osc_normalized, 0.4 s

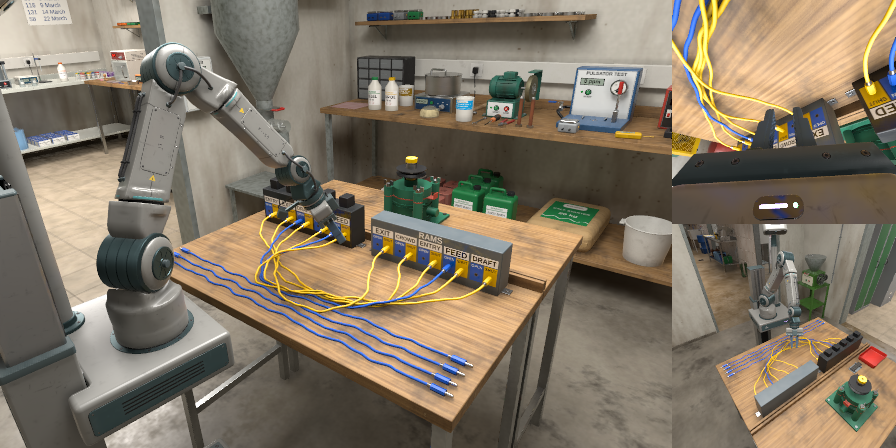R 566 -33 127, 43 -23 -87, 48 88 0, 22. Base. Camera -186 -860 664, 61 68 -41, 73 -68 -4

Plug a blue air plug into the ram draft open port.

[-0.102, -0.572, -0.001, -0.006, 0.000, -0.402, 0.59, 0.000, 0.000, 0.000]
